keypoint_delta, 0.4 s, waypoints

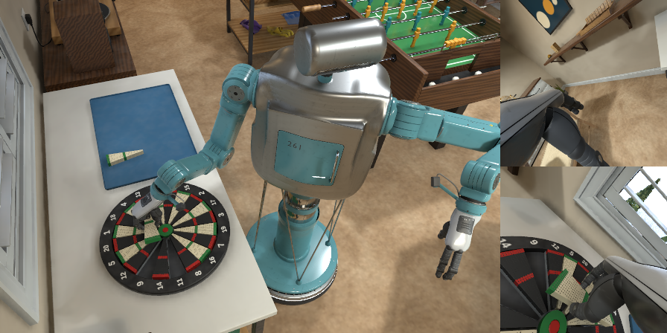R -293 1066 695, 2 100 0, -95 2 -32, 17, tips 15 25 125, 16 69 125, 7 44 63. L 514 877 497, 0 100 0, 31 0 95, 96, tips 15 12 123, 21 -106 124, 4 -106 125. Base. Camera 1149, 2 74 67, 100 -3 0

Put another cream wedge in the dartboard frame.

R512510408483500484510499517t501507498i501493498m500500500 L500500500500501501500501501 B499500500
